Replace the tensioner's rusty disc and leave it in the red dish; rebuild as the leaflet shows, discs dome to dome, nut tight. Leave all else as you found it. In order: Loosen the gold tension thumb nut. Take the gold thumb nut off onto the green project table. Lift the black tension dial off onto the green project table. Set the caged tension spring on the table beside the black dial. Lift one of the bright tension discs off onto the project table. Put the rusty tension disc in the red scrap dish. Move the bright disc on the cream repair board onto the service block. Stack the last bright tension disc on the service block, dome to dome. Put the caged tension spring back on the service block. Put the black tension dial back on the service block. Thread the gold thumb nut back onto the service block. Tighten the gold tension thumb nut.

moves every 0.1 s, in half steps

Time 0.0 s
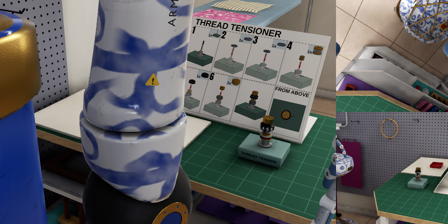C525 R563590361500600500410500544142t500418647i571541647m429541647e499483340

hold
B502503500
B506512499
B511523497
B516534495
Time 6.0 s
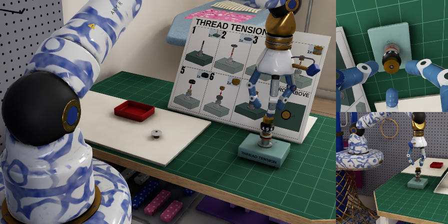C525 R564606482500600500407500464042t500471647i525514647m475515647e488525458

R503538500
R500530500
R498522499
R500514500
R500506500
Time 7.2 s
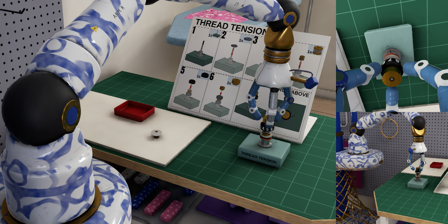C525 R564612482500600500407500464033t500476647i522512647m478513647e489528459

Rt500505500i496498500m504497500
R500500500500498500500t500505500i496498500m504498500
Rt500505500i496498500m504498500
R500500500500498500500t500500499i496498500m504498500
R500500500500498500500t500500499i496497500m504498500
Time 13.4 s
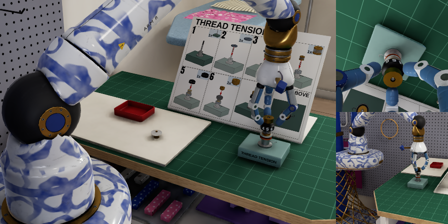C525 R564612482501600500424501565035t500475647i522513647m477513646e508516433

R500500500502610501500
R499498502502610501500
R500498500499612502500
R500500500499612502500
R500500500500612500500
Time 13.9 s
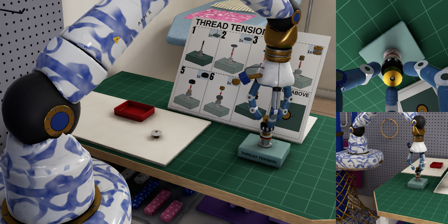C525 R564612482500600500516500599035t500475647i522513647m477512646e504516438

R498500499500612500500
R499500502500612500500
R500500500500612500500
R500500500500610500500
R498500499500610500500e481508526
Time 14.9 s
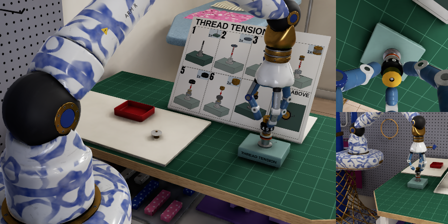C525 R564612482500600500580500440035t500475647i522513647m477512646e496520449

R499500502500610500500
R499500502500610500500
R500500500500612500500
R500500500500612500500
R500500500499612502500e485520524
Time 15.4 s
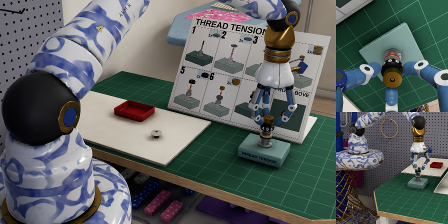C525 R564612482500600500490500400035t500475647i522513647m477512646e492523454

R498500499499612502500
R500500500500612500500
R500500500500612500500
R500500500500604500500
R500500500500566500500
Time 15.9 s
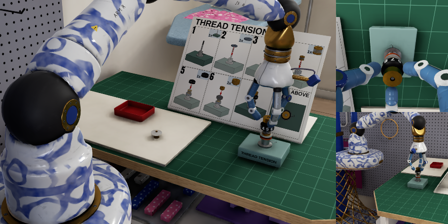C525 R564612482500600500411500455035t500475647i522513647m477512646e489528459

hold
hold
hold
Rt500505500i495497500m504498500
hold
R500500500500498500500t500505500i495497500m504498500
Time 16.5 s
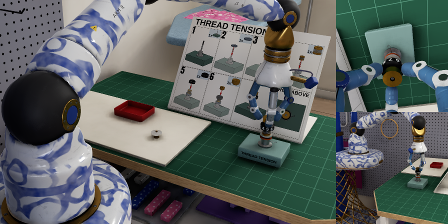C525 R564612482500600500406500465028t500478647i519511647m480511646e489528459

Rt500505500i495497500m504498500
R500500500500498500500t500505500i499499499m504498500
Rt500500499m504498500
R500500500500498500500t500499499i500500499m504498500
R498500499500490500500t500502499i498499499m501500500
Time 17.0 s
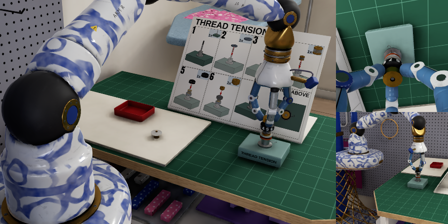C525 R564612482500600500407500463023t500480647i518510647m484509647e489528459

R500498500500452500500t500507499i494497498m504498498
R500498500500412500500t500508498i493496497
R500498500500392500500m506497497
R498498499500388500500i493495497m507496496e508488486
R498498499501388498500t500507497i493494497m508496496
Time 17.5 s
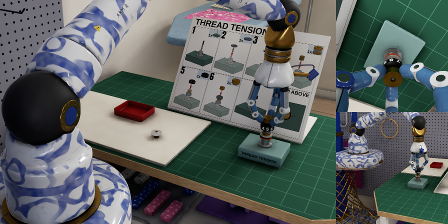C525 R564612482500600500456500410020t500482647i517510646m485508646e491525456

R500498500501388498500i492494496
R500498500500388500500
R500498500500386500500
R500498500500386500500
R500498500500388500500
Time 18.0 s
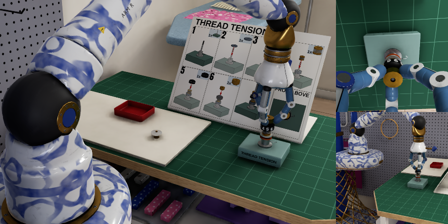C525 R564612482500600500555500417020t500482647i516510646m484508646e494521451

R502498501500388500500
R502498501500388500500i494493497m509496496
R502498501503388500500
R500498500503388500500
R500498500500388500500
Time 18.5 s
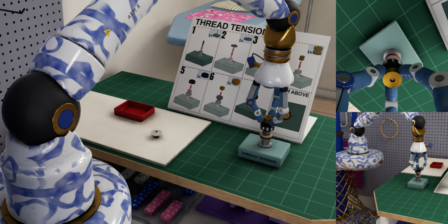C525 R564612482500600500600500504020t500482647i516509646m484508646e498518445

R500498503500388500500
R500498503500388500500
R500498503500388500500
R499498502500388500500
R499498502500386500500
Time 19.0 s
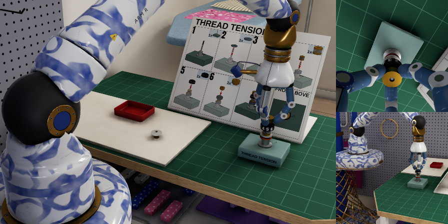C525 R564612482500600500557500582020t500481647i516509646m484508646e502516440

R499498502500386500500e512498484
R499498502500388500500
R499498502500388500500
R499498502500388500500
R499498502500388500500
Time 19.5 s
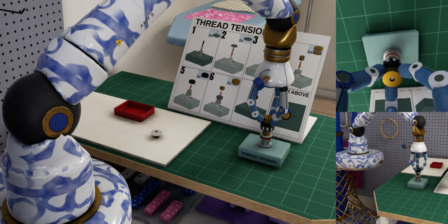C525 R564612482500600500449501586020t500482647i516509647m484508646e506516435

R497498500500388500500
R498498499500388500500
R498498499500388500500
R498498499500388500500
R498498499500388500500
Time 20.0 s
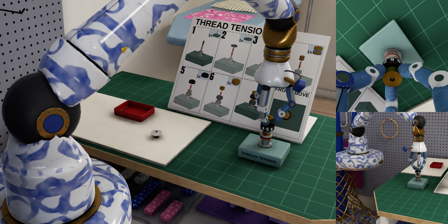C525 R564612482501600500400501501020t500482647i517509647m485508646e511517429

R500498500499388502500
R500498500499394502500
R500498500500432500500
hold
Ri494496497m507497496
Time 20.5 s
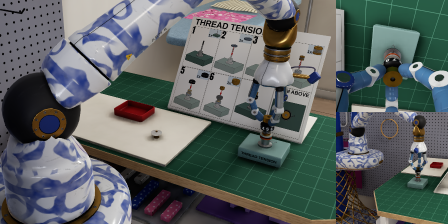C525 R564612483500600500424500435020t500482647i517509647m485508646e514518426

Rt500505498i495497498m506498497
hold
Rm506497497
R500498497
R500496497
hold
Rt500507497i495496497m507497497
Ri494496497m508496496
Rt500508497i493496497
Rt500504498i496498498m504498498
Rt500499500i501500500m500501500
Rm499501500
R498498499500502500500t500499500i502501500m499501500
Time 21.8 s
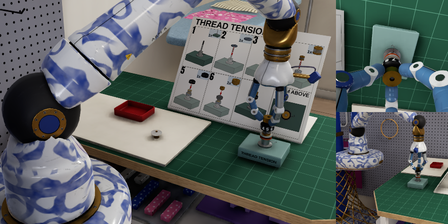C525 R564611482500600500423500436023t500480647i518509647m483509647e514518425

R500500500500528500500t500498500i502501500m498501500
R500500500500570500500t500497500i503502500m498501500
R500498500500600500500t500494499i504503500m495503500
R500498500500612500500t500496499m496503500
R500500500500614500500
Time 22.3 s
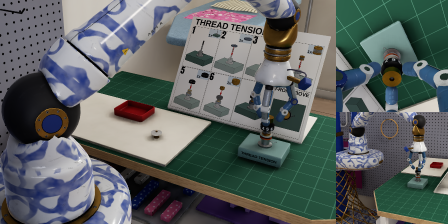C525 R564611482500600500400500505034t500474647i522512647m478512647e511517428

R500500500500614500500m499501500
R500500500500612500500
R500500500500612500500e478496526
R500500500500614500500
R499498502500614500500
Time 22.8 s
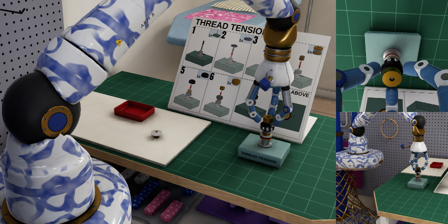C525 R564611482500600500454500589035t500474646i522513647m478513647e506516434

R500498500500612500500
R500500500500612500500
R500500500500612500500
R500500500500614500500
R500500500500614500500
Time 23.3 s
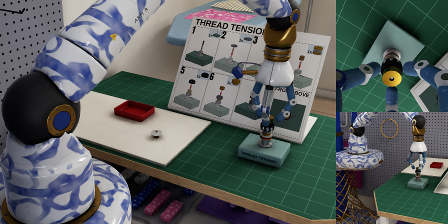C525 R564611482500600500553500585035t500474646i522513647m478513647e502516440

R498500499500612500500
R498500499500612500500
R500500500500614500500
R500500500500614500500
R500500500500612500500
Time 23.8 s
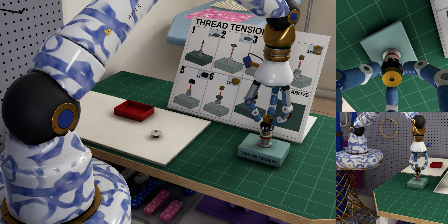C525 R564611482500600500600500497035t500474646i522513647m478513647e498518445

R500500500502612501500
R500500500500614500500
R500500500500614500500e481514526
R500498500500612500500
R501500498500612500500
